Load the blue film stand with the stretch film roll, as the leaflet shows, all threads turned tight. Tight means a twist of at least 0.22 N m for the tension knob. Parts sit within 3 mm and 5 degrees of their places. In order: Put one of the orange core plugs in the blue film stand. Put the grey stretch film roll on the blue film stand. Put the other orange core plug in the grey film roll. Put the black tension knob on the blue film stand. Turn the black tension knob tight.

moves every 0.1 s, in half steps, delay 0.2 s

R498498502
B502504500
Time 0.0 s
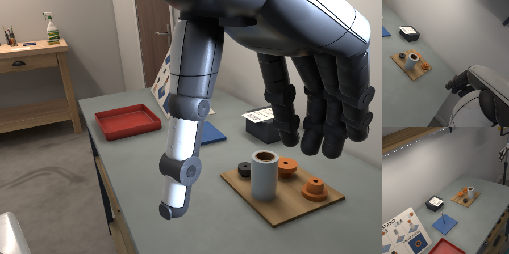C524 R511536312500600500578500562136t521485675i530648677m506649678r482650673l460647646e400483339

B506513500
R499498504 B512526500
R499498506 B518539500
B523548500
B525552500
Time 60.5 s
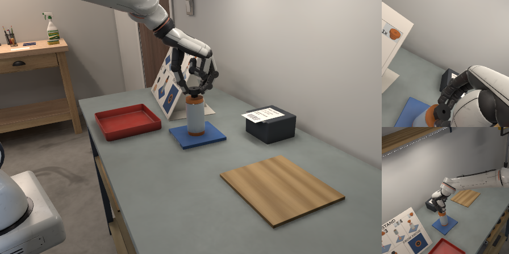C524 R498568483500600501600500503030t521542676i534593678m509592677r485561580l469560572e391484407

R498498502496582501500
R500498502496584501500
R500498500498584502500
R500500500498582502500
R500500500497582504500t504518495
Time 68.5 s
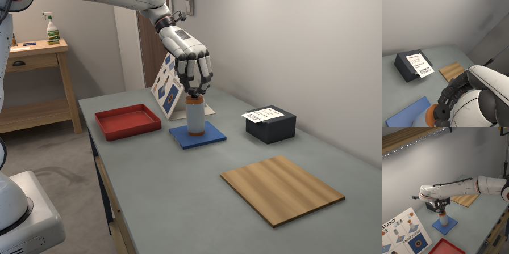C524 R498569483501600501562500421030t521541676i534593678m509591677r486561579l469559572e406494428

R502498498497570504500t501502500i500499500m500499500
R500500498499560504500t500499500i500501500m500501500
R500502500502538502500t500499500i500501500m500501500
Rt501498500i500502500m500502500
R498500498500502502500t501498500i500503500m500502500
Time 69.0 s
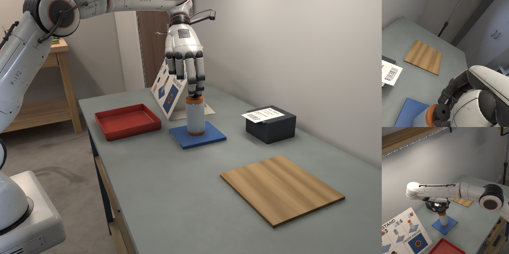C524 R499568483501600500508500400033t521540677i534595678m509593678r486561579l469559572e420508440

Rt500494500i500506500m500506500r500499502l500499502
Rr500495505l500500505
Rt500496500i500503500r500499507l500498506
Rr500499505l502496506
R498498498500484500500i500499500r500502506l502497505
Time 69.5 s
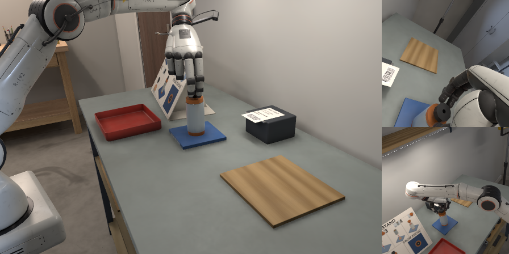C524 R499569483500600500507500400045t521534677i534601678m509600678r486558584l469559577e421509441

R498496498500458500500r500501505l501498504
R498496498500440500500r499501504
R498496498502428498500r500500503l500500503
R498496498502420498500r500499502
R496494497502416498500
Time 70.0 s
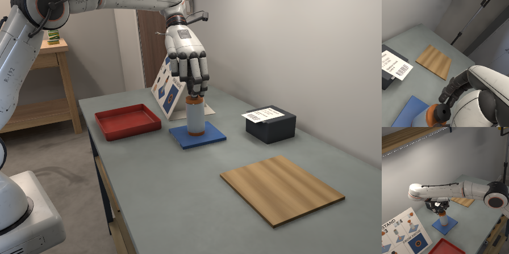C524 R499569483499600499546500411045t521533677i534600678m509600678r486560591l469555583e412499433

R496496497502416498500r500499501
R496496497502416498500r500499501
R496496497505416497500r500499501
R497494495505416497500r500499501
R497494495504418499500
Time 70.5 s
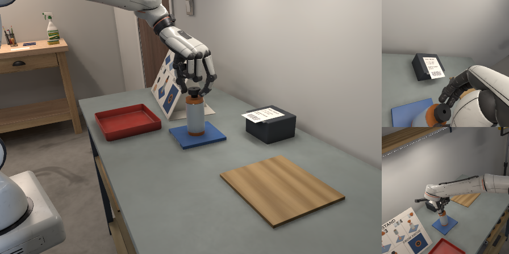C524 R498569483499600499598501478045t521533677i534600678m509600678r486558593l470555585e396487415

R499494496504428499500
R501496496504438499500
R501498496504442499500
R501498496504448499500
R501496496504452499500
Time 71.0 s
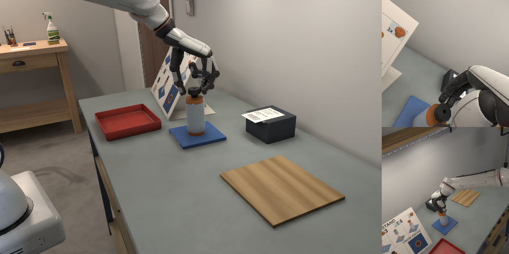C524 R498569483499600499593501536045t521533677i534600678m509600678r486557594l470555585e390484405

R501496496502452498500
R501498496502452500500
R501500496504452501500
R500498498504452501500
R500496498504448501500
